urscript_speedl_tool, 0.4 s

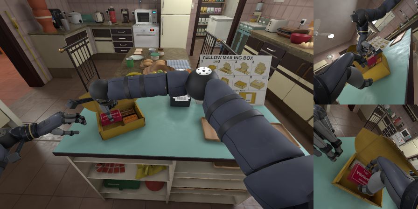R -220 428 440, 8 100 3, -44 1 90, 36, tips 16 11 124, 15 79 126, 6 45 63, -10 42 56, -22 42 51. L -341 443 374, 59 70 40, -61 71 -36, 45, tips 15 -17 125, 24 -77 125, 6 -77 126, -10 -41 66, -21 -39 60. Base. Head -19 40. Camera 533, 0 64 77, 100 0 0

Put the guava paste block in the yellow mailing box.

speedl(in_tool([0.004, 0.008, 0.101, 0.00, 0.00, 0.00]), a=5) # right
rq_move(200) # right
set_thumb([0.000, 0.000, 0.000]) # right
set_index([0.000, 0.000, 0.000]) # right
set_middle([0.000, 0.000, 0.000]) # right
set_ring([0.000, 0.000, 0.000]) # right
set_little([0.000, 0.000, 0.000]) # right
speedl(in_tool([0.000, 0.000, 0.000, 0.00, 0.00, 0.00]), a=5) # left
rq_move(136) # left
set_thumb([0.000, 0.000, 0.000]) # left
set_index([0.000, 0.000, 0.000]) # left
set_middle([0.000, 0.000, 0.000]) # left
set_ring([0.000, 0.000, 0.000]) # left
set_little([0.000, 0.000, 0.000]) # left
set_base([0.000, 0.000, 0.000])
set_head([0.00, 0.00])
